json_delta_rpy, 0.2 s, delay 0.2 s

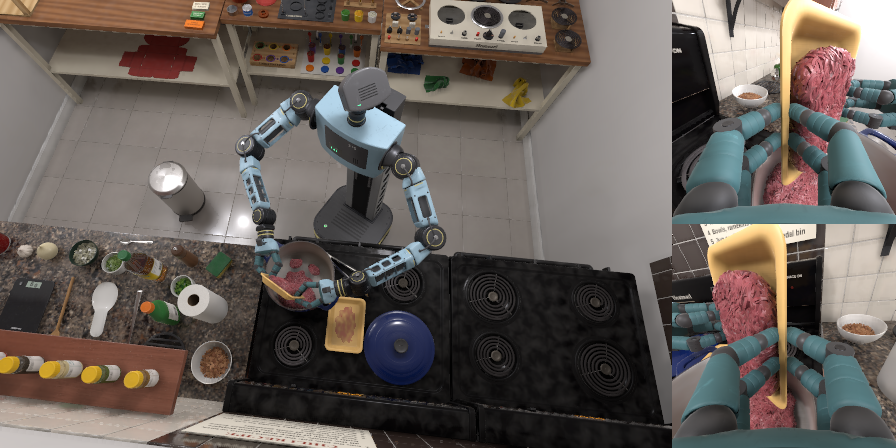R 670 53 209, 73 67 -16, 66 -74 -13, 2, tips 18 -10 130, 19 7 130, -19 7 130, -19 -10 130. L 670 191 210, 73 -66 -15, -65 -75 13, 2, tips 19 10 130, 19 -8 130, -19 -8 130, -19 10 130. Base. Camera 770 433 1490, -29 -22 -93, -58 81 -1

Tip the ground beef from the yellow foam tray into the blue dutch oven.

{"right": {"position": {"x": -6.9, "y": -0.1, "z": -0.7}, "rotation": {"roll": 0.1, "pitch": -5.6, "yaw": -0.3}, "grip": 0.00}, "left": {"position": {"x": -6.5, "y": -1.8, "z": 1.4}, "rotation": {"roll": -0.6, "pitch": -6.1, "yaw": -0.1}, "grip": 0.00}}
